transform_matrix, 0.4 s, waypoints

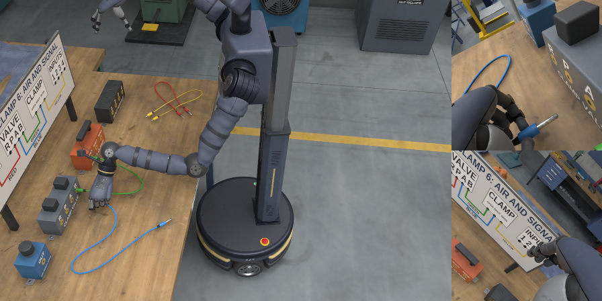R 509 -17 528, 0 0 -100, 100 0 0, 96, tips 15 -12 123, 21 106 124, 4 106 125, -13 107 122, -28 104 102. L 624 382 33, 24 -5 -97, -20 -98 0, 2, tips 18 -34 106, 18 -58 108, 7 -45 62, -10 -43 56, -22 -42 51. Base. Camera 218 1435 1366, -5 -70 -72, -100 8 0
right matrix: 0.001 1.000 -0.001 0.509 1.000 -0.001 0.000 -0.017 0.000 -0.001 -1.000 0.528; gripper: 0.096; thumb: 0.015 -0.012 0.123; index: 0.021 0.106 0.124; middle: 0.004 0.106 0.125; ring: -0.013 0.107 0.122; little: -0.028 0.104 0.102
left matrix: 0.951 -0.196 0.237 0.624 -0.191 -0.981 -0.047 0.382 0.242 -0.001 -0.970 0.033; gripper: 0.002; thumb: 0.018 -0.034 0.106; index: 0.018 -0.058 0.108; middle: 0.007 -0.045 0.062; ring: -0.010 -0.043 0.056; little: -0.022 -0.042 0.051
base: 0.000 0.000 0.000

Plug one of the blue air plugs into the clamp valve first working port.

right matrix: 0.001 1.000 -0.001 0.508 1.000 -0.001 0.001 -0.017 0.001 -0.001 -1.000 0.528
left matrix: 0.936 -0.264 0.234 0.650 -0.256 -0.964 -0.063 0.378 0.243 -0.001 -0.970 0.033; gripper: 0.000; thumb: 0.019 -0.041 0.103; index: 0.019 -0.050 0.103; middle: 0.007 -0.045 0.063
